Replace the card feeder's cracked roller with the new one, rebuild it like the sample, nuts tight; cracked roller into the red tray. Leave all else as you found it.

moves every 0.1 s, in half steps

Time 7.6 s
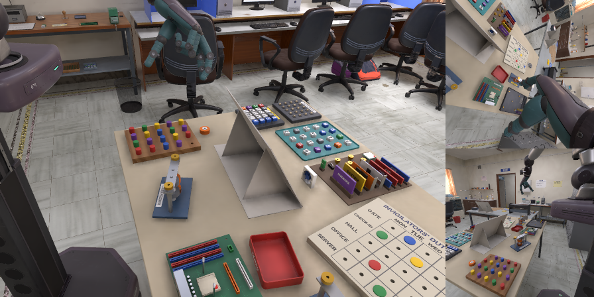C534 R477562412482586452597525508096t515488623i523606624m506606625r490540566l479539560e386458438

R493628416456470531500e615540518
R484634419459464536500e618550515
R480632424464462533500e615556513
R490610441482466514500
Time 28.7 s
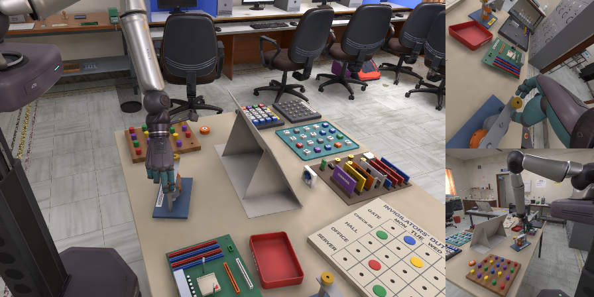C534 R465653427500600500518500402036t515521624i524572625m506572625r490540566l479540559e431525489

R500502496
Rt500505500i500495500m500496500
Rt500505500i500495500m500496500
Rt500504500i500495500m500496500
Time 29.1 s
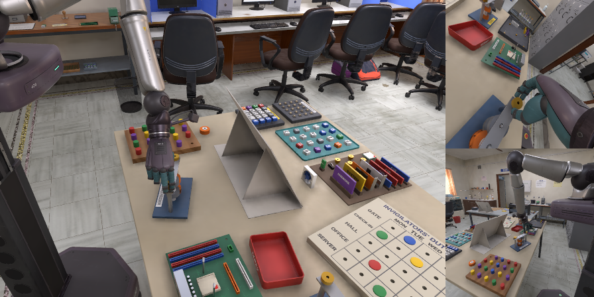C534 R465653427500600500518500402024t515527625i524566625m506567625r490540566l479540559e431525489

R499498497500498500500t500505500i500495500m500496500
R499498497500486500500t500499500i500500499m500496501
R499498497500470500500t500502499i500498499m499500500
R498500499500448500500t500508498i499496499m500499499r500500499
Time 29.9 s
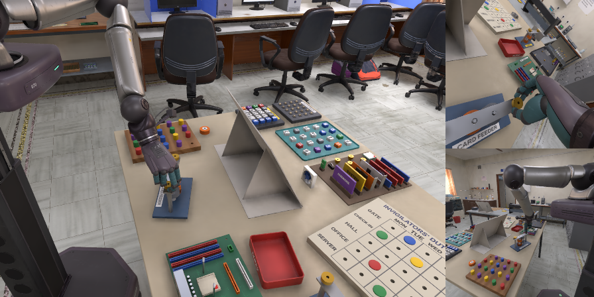C534 R465653427500600500576500435020t516529624i524564625m506565625r491540563l479540556e417544505

R499498502500368500500t500513497i499494499l501501498e464658499
R499498502501366498500i499493498m500495498r500500497l500501498e537592452
R500498500501366498500r499500497l500500498e578556425
R501498498501366496500t502512497l500500498e587548411
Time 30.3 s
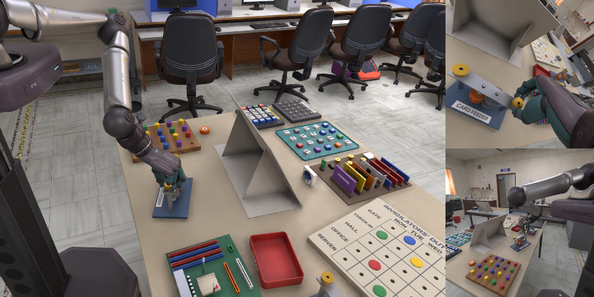C534 R465653427499600499600501508020t514529624i524563625m506565625r490540559l479540554e417565501

R500498500503368497500r500501497l500500498e583544405
R498498499503368497500e577534403
R498498499503368499500e566526410
R498498499503366499500i499495499r499501499l500501499e555520418
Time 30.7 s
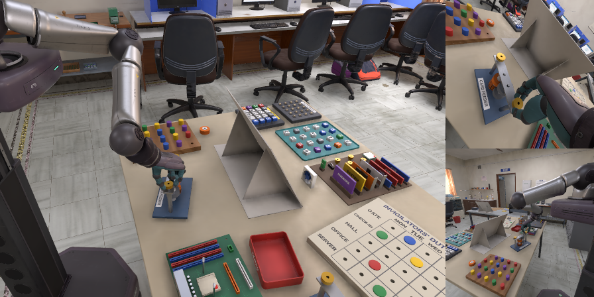C534 R465653427500600499565501576020t515529625i524563625m506564625r490541557l479540552e429572486

R497498501502370501500e548506428
R498498499502384501500e545482442
R498498499502402501500t502514496r500501499e543462454
R498498499503426499500e534460466
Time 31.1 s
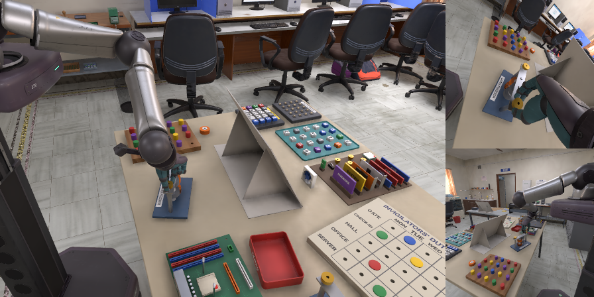C534 R465653427500600499505501600020t515528625i524563625m506564625r490542556l478541551e437571476

R500498500503448499500e524468477
R500498500502470501500
hold
hold
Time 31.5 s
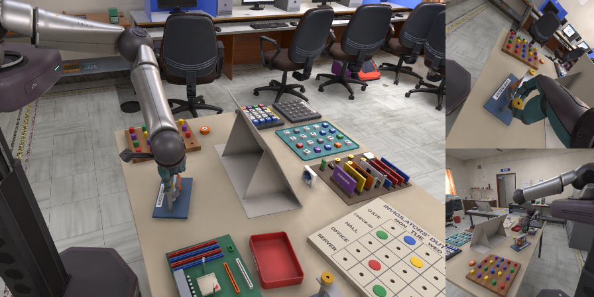C534 R465653427500600500487500599020t515528625i524563625m506564625r490542556l478541551e440567473

hold
R499498502501500498500e505488498
R499494502e507482498
R499490502e510474495
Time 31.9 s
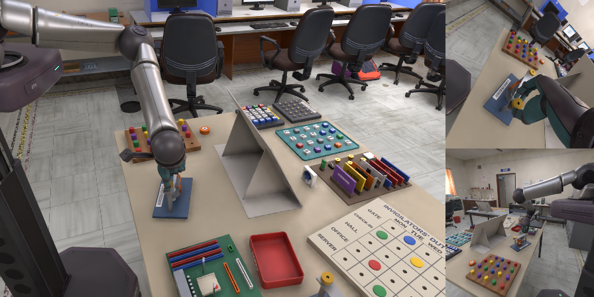C534 R465653427500600500486500599020t515528625i524563625m506564625r490542556l478541551e440566473

R499486502e510472497
R500484500e510470495
hold
hold
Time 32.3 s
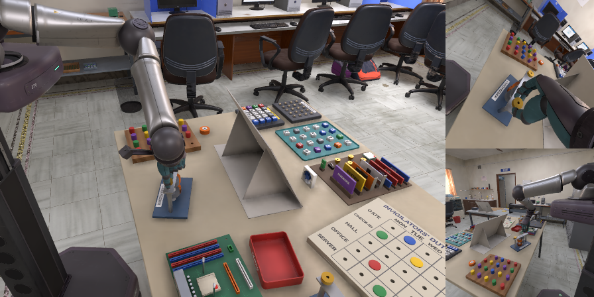C534 R465651428500600500487500599020t515529624i524563626m506565625r490542556l478541551e442561473

hold
hold
hold
R501490485500522500500
R503482469500546500500
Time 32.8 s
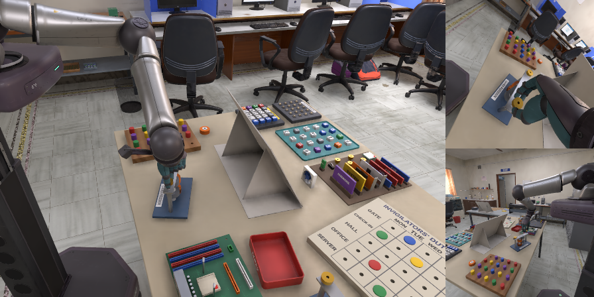C534 R465650427500600500493500600020t515529624i524563626m506565625r490542556l478541551e442561472

R508486439499580502500
R510500416499604502500e531468441
R511532414501620503500e528480436
R509564426502626501500e521494446
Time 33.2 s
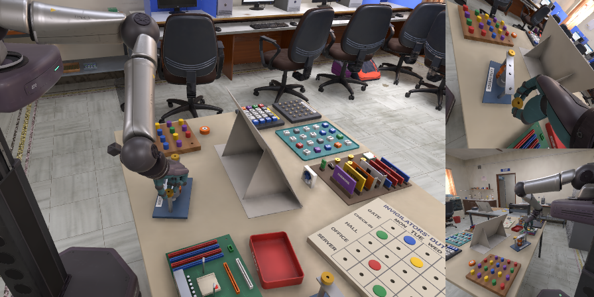C534 R467652414499600501551500586020t515529624i524563626m506565625r490542556l478541551e447555463

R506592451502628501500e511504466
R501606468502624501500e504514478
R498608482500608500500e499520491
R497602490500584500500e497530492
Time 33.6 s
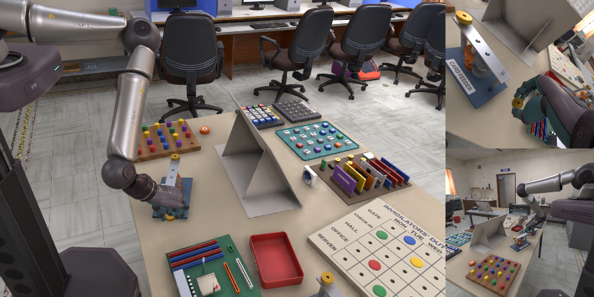C534 R468669408499600503594500534020t515529624i524563626m506565625r490542556l478541551e448557457

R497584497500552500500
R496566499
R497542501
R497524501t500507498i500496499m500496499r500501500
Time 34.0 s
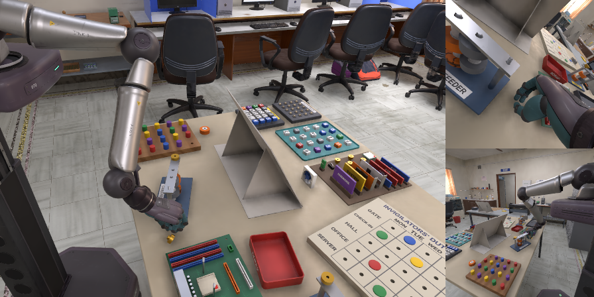C534 R468680408499600503598500518002t517541621i523558624m506560623r490542556l478541551e448563456

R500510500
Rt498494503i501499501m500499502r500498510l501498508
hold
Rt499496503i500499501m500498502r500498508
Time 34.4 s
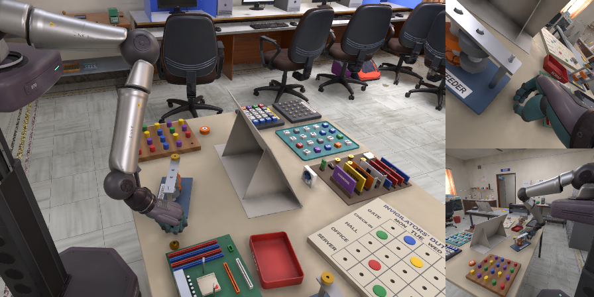C534 R468681408500600503598500518006t515537623i524557625m506559625r490540565l479539558e447564455

Rt500501501i500496500m500496500
Rt500503500i500496500m500495500
Rt500501500i500499500m500501500
R498486499t500484500i500517500m500516500
